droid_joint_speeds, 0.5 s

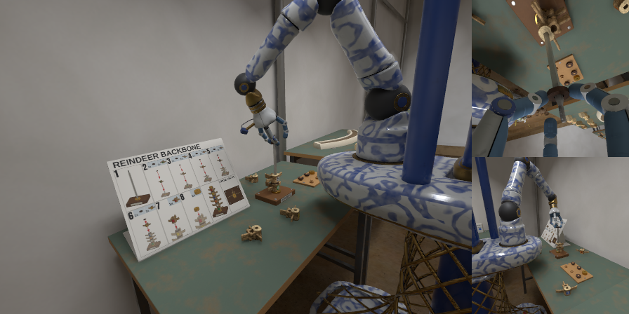R joints -59 26 -27 112 -12 67 93, 380 123 1004, -8 -51 -86, 60 -71 36, 37, tips 0 -11 146, 27 18 148, -31 18 147. Torso joints 568. Base. Camera -177 741 1168, 78 -57 -26, -61 -79 -8

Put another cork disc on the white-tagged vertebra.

[0.09, 0.44, 0.10, 0.07, 0.11, -0.49, 0.07, 0.84, 0.000, 0.000, 0.000, 0.000, 0.000, 0.000, 0.000, 0.000, 0.000, 0.000, 0.000, 0.000, 0.000]
